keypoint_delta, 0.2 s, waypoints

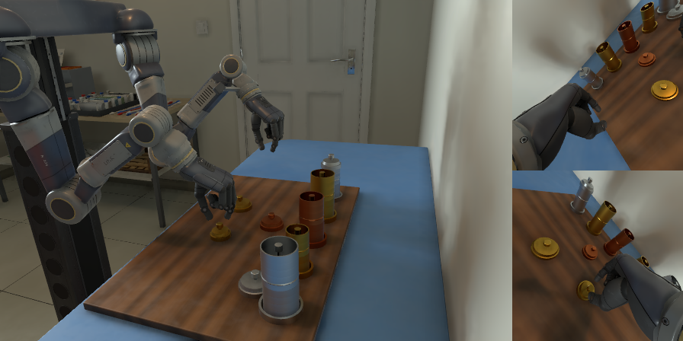R -101 386 747, 0 100 0, 100 0 -1, 13, tips 15 27 124, 15 66 126, 6 43 74, -10 40 66, -22 39 59. L 16 324 1020, 0 100 0, -81 0 58, 10, tips 15 -29 125, 15 -64 126, 7 -44 74, -10 -40 66, -21 -39 60. Base. Camera 458, -2 36 93, 100 5 0

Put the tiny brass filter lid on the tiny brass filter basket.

R500511500506500499494500499t500505500i500495500m500500499r500500500l500500500 L500500500497500502504500497t500503500i500498500m500500500r500500500l500500500 B500500500
